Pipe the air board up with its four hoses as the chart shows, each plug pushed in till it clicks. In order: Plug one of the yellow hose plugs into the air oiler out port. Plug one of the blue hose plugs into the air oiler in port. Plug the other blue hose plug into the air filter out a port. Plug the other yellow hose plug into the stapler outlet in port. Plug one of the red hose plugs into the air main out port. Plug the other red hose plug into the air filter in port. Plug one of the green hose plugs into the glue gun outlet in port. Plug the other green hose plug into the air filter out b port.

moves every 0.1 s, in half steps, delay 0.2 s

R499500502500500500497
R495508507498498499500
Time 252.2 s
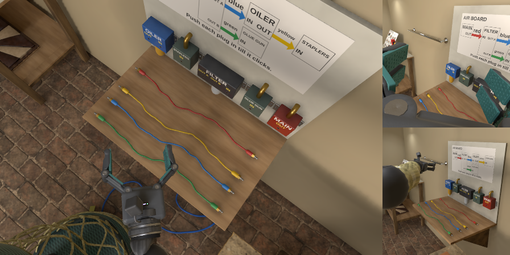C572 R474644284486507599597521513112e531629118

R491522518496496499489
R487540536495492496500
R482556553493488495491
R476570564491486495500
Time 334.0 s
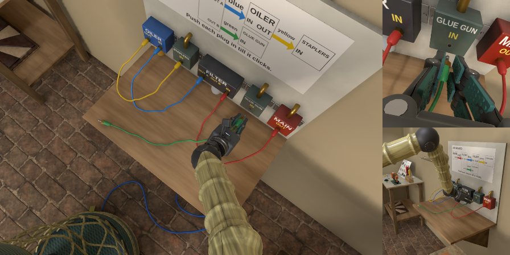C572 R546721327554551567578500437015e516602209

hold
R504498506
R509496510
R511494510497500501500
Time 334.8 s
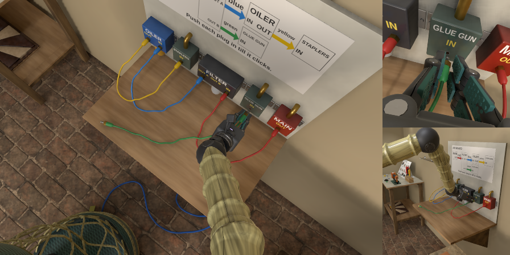C572 R549720330554552567578500437015e515602211

R510500514
R515500518
R518500520
R518500520
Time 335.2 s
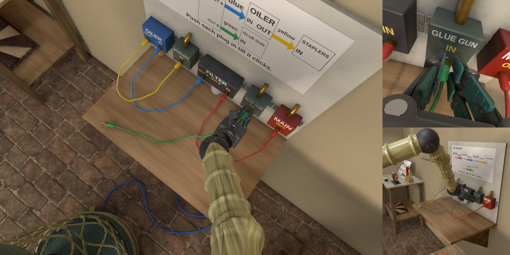C572 R551720333553552567578500438015e514603212

R520496522e494508515
R518498520503502497500
hold
hold
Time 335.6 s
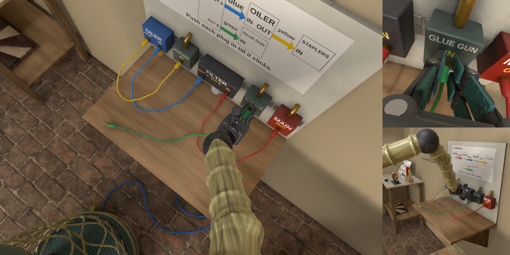C572 R554720336553553566578500438015e513604215

R506498502
R500498496
R498498495
hold
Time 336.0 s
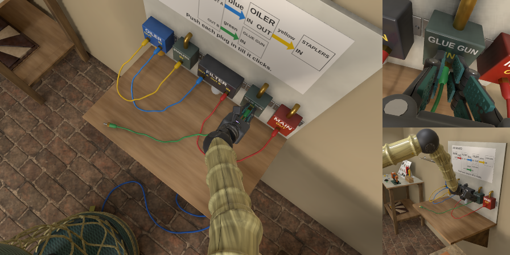C572 R554720336553553566578500437015e513604215

hold
hold
R500498500
hold
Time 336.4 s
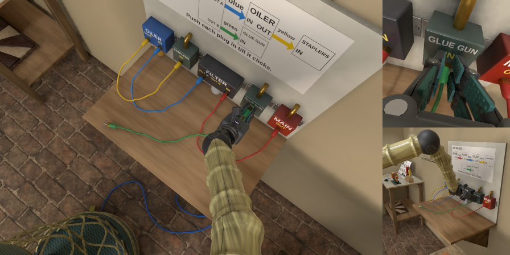C572 R554721336554551567578500437015e514604214

hold
hold
R499500497500500500515
hold
hold
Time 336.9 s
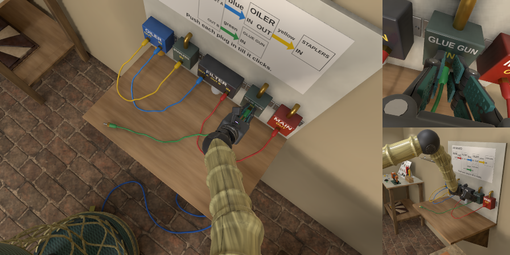C572 R554720336554552567578500437015e514604214

R499498502
R496496499
R483490489497494501500
R466486481497486503500
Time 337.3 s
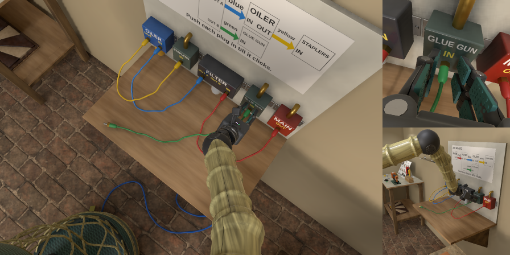C572 R554720336554552567578500437030e514604214

R447486481497478503500
R432494483495472502500
R419502489495466502500e516496463
R412508495497462503500e522510463
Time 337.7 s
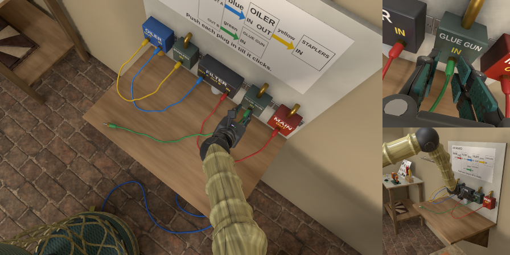C572 R547718332547554570583500445030e516601208

R412512497499462502500e526524465
R412514497499462502500e528532465
R410516501499460502500
R408518500500460500500
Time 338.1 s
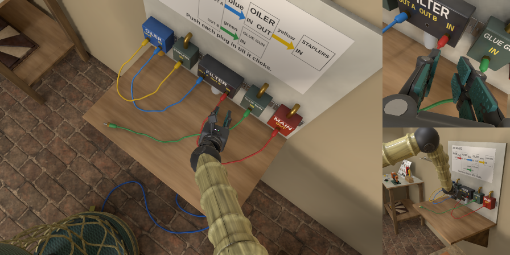C572 R528719331526556579595500468030e519602201

R410520501500460500500
R411520503499460502500
R411522505499460502500
R411522503500462500500
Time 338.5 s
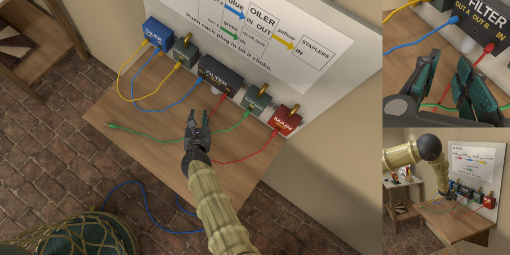C572 R509723331503557582600500496030e524611196

R409522503502462501500
R409524503502460501500
R413524504502460501500
R413524504501462503500
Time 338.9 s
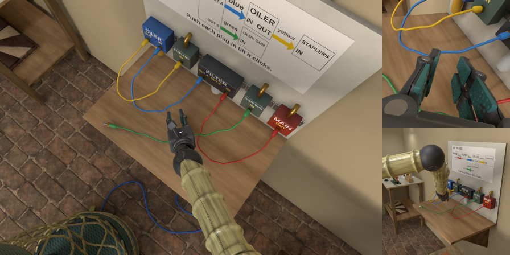C572 R489728332480557580597500525030e528622195

R411526503501462503500
R414526502502462501500
R414526502502460501500
R416526503501462503500
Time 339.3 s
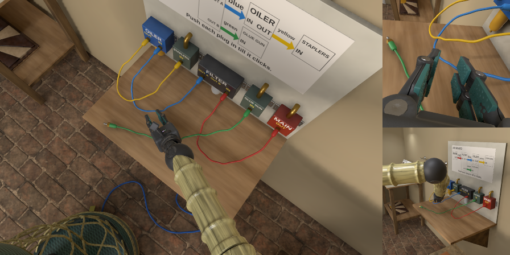C572 R470733333458556571586500551030e529636197

R420528502501462503500
R418528502501462503500e485578529
R423530501501462503500e479582533
R428532499503464503500
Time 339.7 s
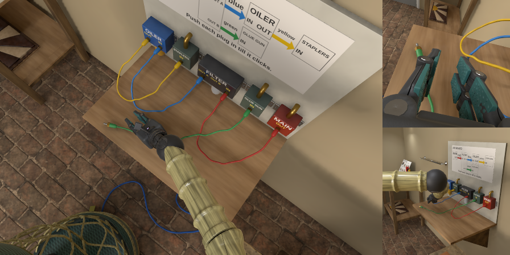C572 R452739334438555556567500574030e527650204

R439532499502468505500
R450534496502472505500
R471528498502478505500
R484522496502486505500
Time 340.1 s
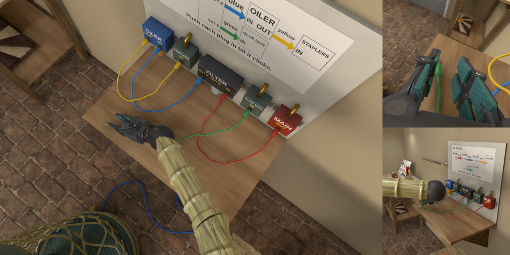C572 R436746334424553538545500589030e522666211

R494510498501494503500
R498502499
hold
hold
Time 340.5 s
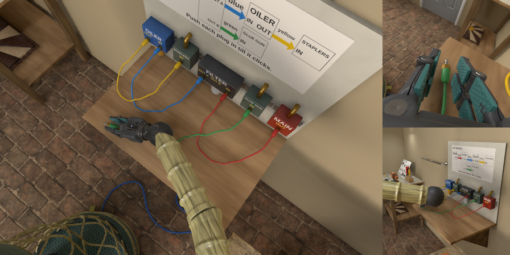C572 R432751333418550530534500594030e519674214

R499502502
R499504504500496500500
R498506506500492500500
R497508508500492500500
R495510507500492500500
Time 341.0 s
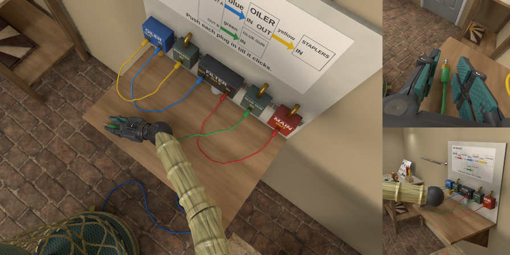C572 R432751334418550529533500594030e519674215

R498510506500494500500
R498510506500496500500
R499510504498496499500
R497510503e493512506
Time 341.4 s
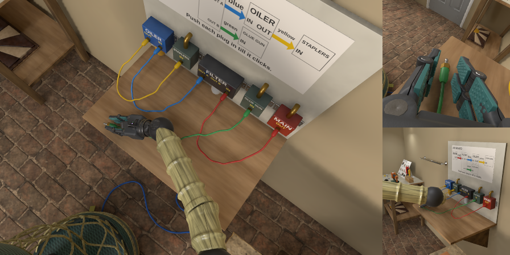C572 R431753335417550524528500596030e516676218

R495510502
R496510500
R497508503
R495508502
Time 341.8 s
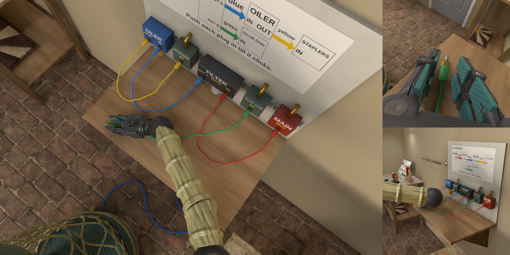C572 R431756336416550522526501597030e515679219

R500500500
R500500500
hold
hold
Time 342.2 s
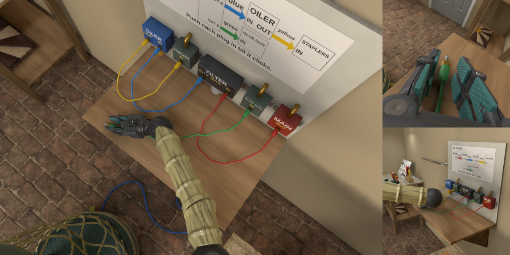C572 R430756336416550522526501597030e514679220

hold
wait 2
R498498499500500500470
hold
hold
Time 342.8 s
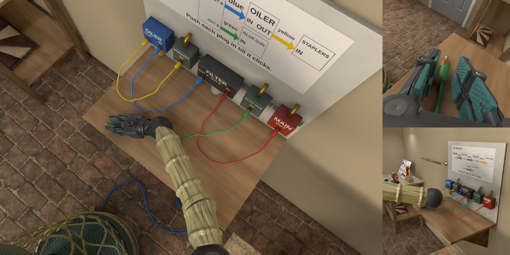C572 R430756336416550522526501597029e515679220

hold
R502498501
R507484498501506498500
R514468497501512498500
R525450496501520498500
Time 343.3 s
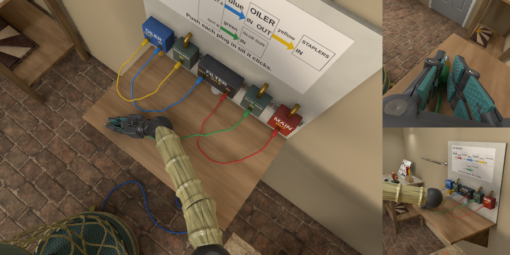C572 R430756336416550522526501597015e515679220

R534436495499528497500
R542430496499532497500e537434452
R544430497500534500500e535430451
R548436498500536500500e528426459
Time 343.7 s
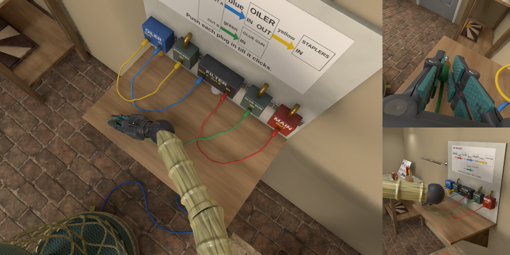C572 R436746335422552534540500592015e521668214

R547444500498536499500e522418463
R550446504498536499500
R548456503498536499500
R551458506499536497500
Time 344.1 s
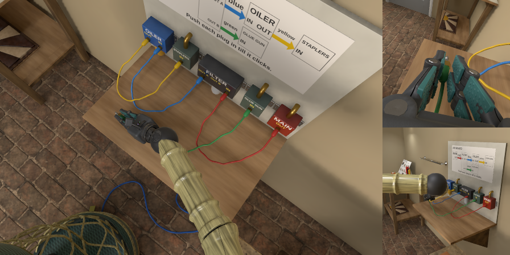C572 R446732335434552554563500577015e527651204

R547468505499536497500
R548472507498538499500
R550474508500538500500
R550478508501536498500
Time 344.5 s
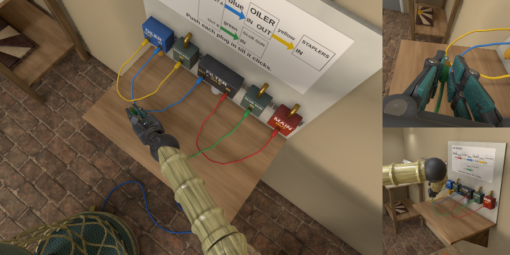C572 R457723336451553569582500557015e527633201

R553482507499536497500e473418522
R552486509498538499500e468420529
R551488512500538500500e465432532
R552494511500538500500e464444534
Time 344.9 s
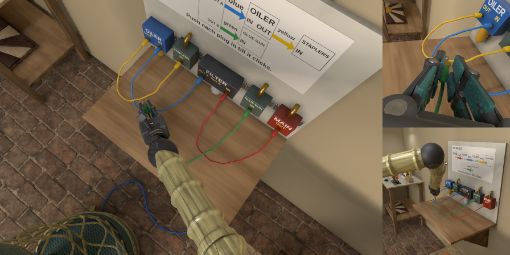C572 R468718337473553580595500532015e523616203

R553494511499538497500e463448535
R553496513499536497500e463456537
R551498512500538500500e462462539
R553498513500538500500
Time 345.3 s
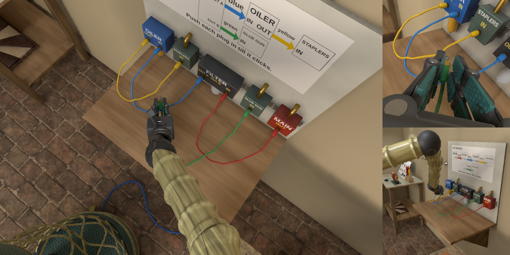C572 R480716340496553585600500505015e517604209

R554498516501538498500
R555500518501538498500
R557502519501538498500
R558506522501536498500e460492549
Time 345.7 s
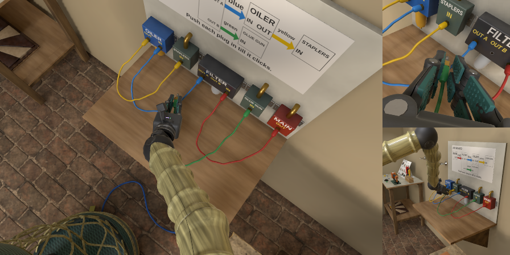C572 R492715342519552583597501477015e510598216

R559510524501536498500
R559516530501534498500
R556520533503530499500
R544524531503520499500
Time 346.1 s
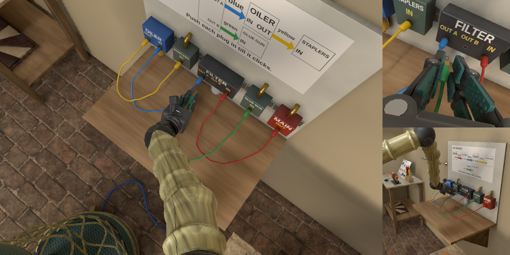C572 R506716346542551575587500451015e503597226

R527522525501510496500
R512512515501504498500
hold
R497500501
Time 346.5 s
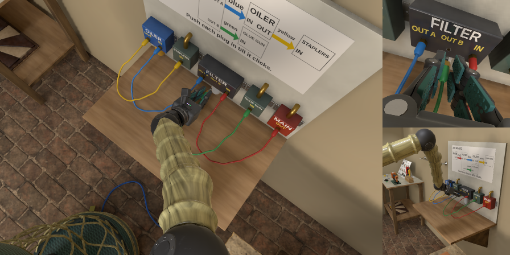C572 R516720352554549568578500438015e500603233

hold
hold
R502498505e494496504
R508496507500502500500
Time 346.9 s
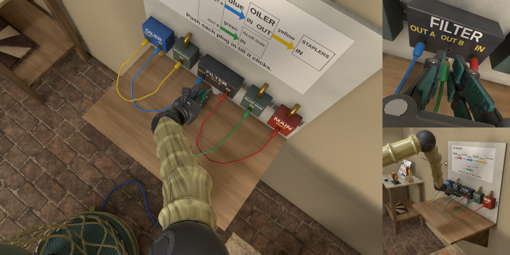C572 R516721353554549568578500438015e500604234

R508496507
R509496510
R511498510
R510500512
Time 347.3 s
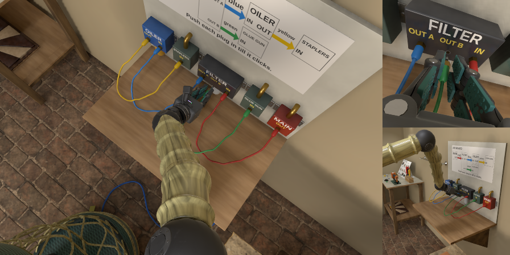C572 R517720354555549568578500437015e499604235

R508500514
R510498514
R513498516
R518498521
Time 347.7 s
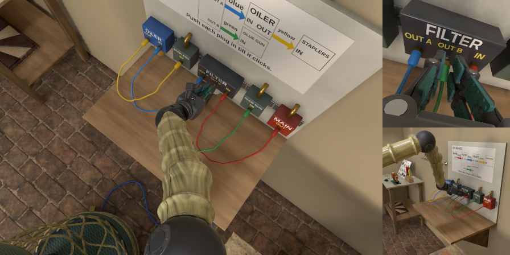C572 R520720357555550568578500437015e499605236

R518500521
R521498523
R518500520
hold
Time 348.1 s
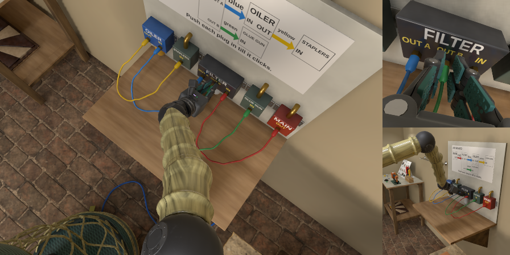C572 R522720359554551567578500437015e498606237

hold
R506500507e499504502
R499500497
R497500497
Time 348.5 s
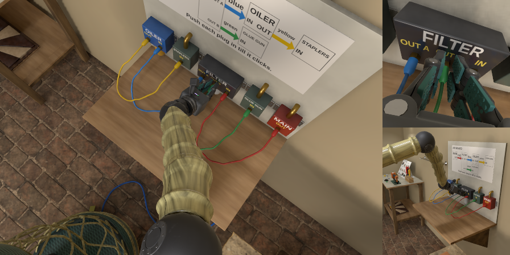C572 R522720360554551567578500437015e498606237

hold
hold
R497500497500500500515
hold
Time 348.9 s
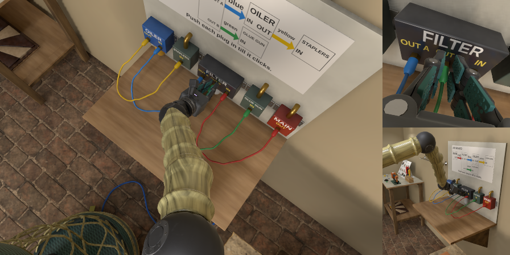C572 R522720360555549568578500437015e498606237

R498498499
hold
R494496493
R485490482
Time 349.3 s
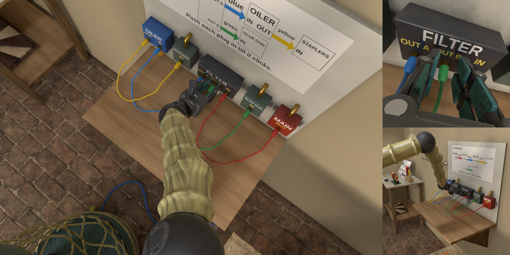C572 R522720359555549568578500437030e498606237

R476476468497500501500
R464462453
R457448444497500503500e488428470
R454438440494500504500e482416463
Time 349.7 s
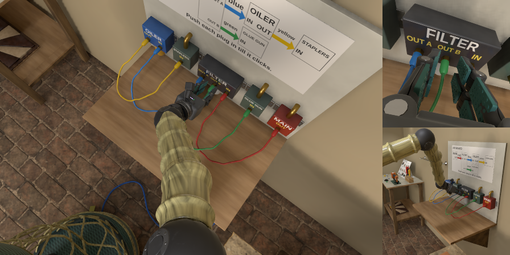C572 R518717354554550567578500437030e498602234

R454432440494502504500e479414460
R458434446493502506500e476420461
R468446458494500504500e474432467
R477460470494500504500e477448475
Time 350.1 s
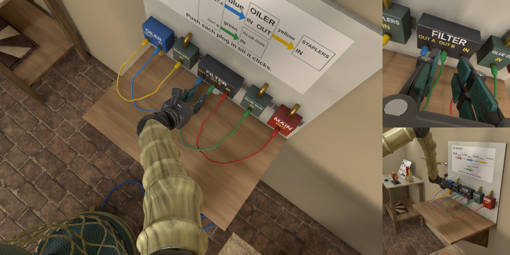C572 R507703341553554565578500437030e495585226

R485476482
R494488493
hold
hold
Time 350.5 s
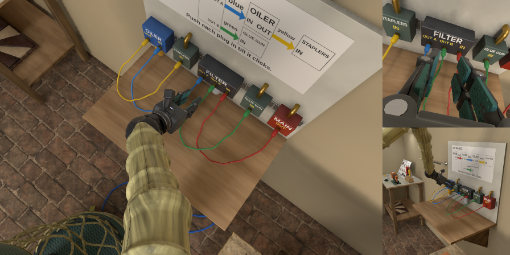C572 R503696336552557564578500437030e491574220

hold
hold
hold
hold
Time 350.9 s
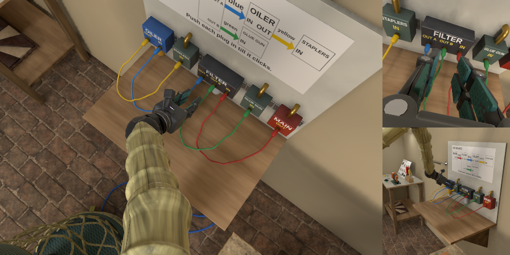C572 R503695336552557564578500437030e491574220

hold
hold
hold
hold
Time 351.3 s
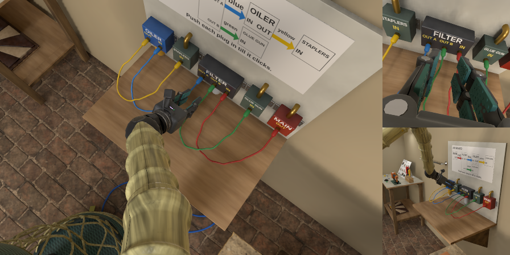C572 R503695336552557564578500437030e491574220

hold
hold
hold
hold
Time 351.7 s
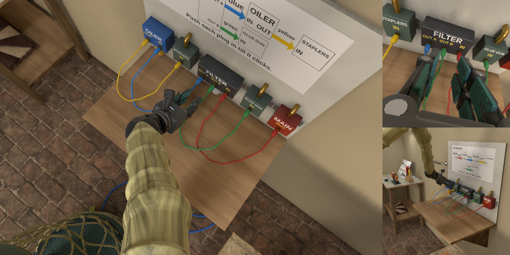C572 R503695336552557564578500437030e491574220

done
